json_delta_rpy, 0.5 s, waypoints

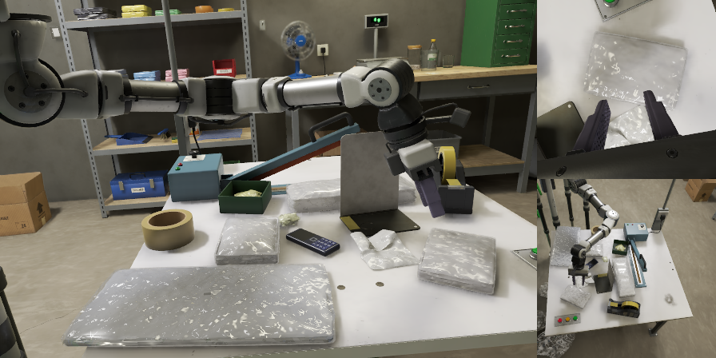R 757 -411 105, 24 -27 -93, -70 -71 2, 42. Camera 161 -727 375, 58 75 -32, 78 -62 -6

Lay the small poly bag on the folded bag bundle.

{"arm": {"position": {"x": -32.4, "y": 71.2, "z": -50.9}, "rotation": {"roll": 2.4, "pitch": 1.1, "yaw": 29.4}}}
